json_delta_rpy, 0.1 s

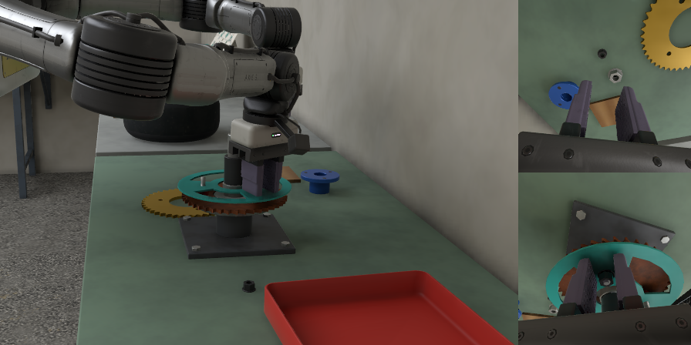R 497 -191 109, -4 6 -100, -81 -58 0, 23. L 534 45 161, 0 0 -100, -92 38 0, 30. Base. Camera 419 -1238 418, 7 96 -27, 100 -6 3

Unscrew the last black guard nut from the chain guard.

{"right": {"position": {"x": -2.7, "y": -0.4, "z": 0.1}, "rotation": {"roll": 0.0, "pitch": 0.0, "yaw": -11.9}}}
